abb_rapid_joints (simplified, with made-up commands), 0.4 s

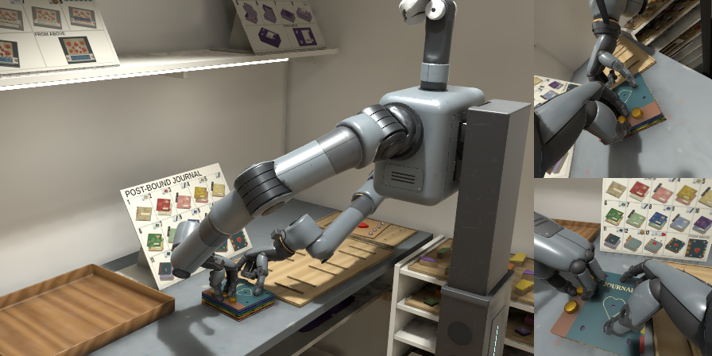R joints 37 12 -88 82 -10 -60 133, 448 182 46, 8 51 -85, 97 -23 -4, 55, tips 19 -2 123, 28 94 125, 6 44 74, -13 41 65. L joints 35 69 -75 76 -43 49 69, 455 268 48, 0 -5 -100, -1 100 -5, 10, tips 18 -36 121, 25 -61 123, 6 -64 123, -13 -40 60. Torso joints 778. Base. Camera -516 1480 806, 55 -79 -27, -82 -58 3
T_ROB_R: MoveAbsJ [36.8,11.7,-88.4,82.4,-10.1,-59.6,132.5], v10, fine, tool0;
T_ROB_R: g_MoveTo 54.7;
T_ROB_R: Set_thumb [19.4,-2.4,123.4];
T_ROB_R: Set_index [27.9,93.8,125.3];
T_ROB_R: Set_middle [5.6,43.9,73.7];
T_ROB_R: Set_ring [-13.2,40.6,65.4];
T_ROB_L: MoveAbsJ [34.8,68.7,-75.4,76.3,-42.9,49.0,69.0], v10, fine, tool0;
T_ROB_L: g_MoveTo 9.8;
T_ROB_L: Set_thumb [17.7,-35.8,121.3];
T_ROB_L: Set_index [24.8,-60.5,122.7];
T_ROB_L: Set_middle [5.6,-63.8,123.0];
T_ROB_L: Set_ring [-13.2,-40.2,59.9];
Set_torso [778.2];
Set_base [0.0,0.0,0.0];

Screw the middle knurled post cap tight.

T_ROB_R: MoveAbsJ [36.7,11.2,-88.7,81.1,-10.2,-59.5,132.7], v20, fine, tool0;
T_ROB_R: g_MoveTo 52.4;
T_ROB_R: Set_thumb [16.5,-0.6,123.5];
T_ROB_R: Set_index [27.5,92.9,125.3];
T_ROB_R: Set_middle [5.6,43.9,73.8];
T_ROB_R: Set_ring [-13.2,40.6,65.5];
T_ROB_L: MoveAbsJ [50.7,51.8,-85.2,54.0,-59.0,83.2,35.9], v300, fine, tool0;
T_ROB_L: g_MoveTo 2.3;
T_ROB_L: Set_thumb [18.1,-35.3,121.3];
T_ROB_L: Set_index [24.5,-60.9,123.0];
T_ROB_L: Set_middle [5.6,-64.2,122.8];
T_ROB_L: Set_ring [-13.3,-41.2,59.1];
Set_base [-0.1,0.0,0.0];
